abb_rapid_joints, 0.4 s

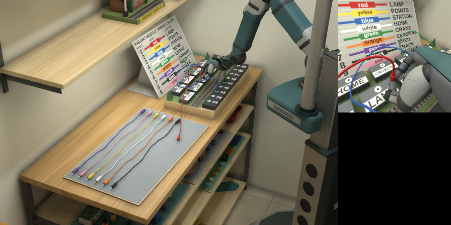R joints -15 41 123 -35 52, 594 178 926, 26 56 -79, 91 -41 0, 1, tips 18 34 106, 18 57 108, 6 44 64. Torso joints 697. Base. Camera -1200 1541 2102, 71 -47 -52, -55 -84 0
MoveAbsJ [-14.7,41.2,122.8,-35.0,52.3], vmax, fine, tool0;
g_MoveTo 1.3;
Set_thumb [18.1,34.2,106.3];
Set_index [18.5,56.7,108.0];
Set_middle [6.1,44.2,64.4];
Set_torso [697.2];
Set_base [0.0,0.0,0.0];

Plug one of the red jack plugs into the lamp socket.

MoveAbsJ [-16.3,44.1,120.2,-37.1,51.9], vmax, fine, tool0;
g_MoveTo 0.0;
Set_thumb [18.8,38.2,104.3];
Set_index [19.5,53.5,106.0];
Set_middle [6.1,44.7,63.9];
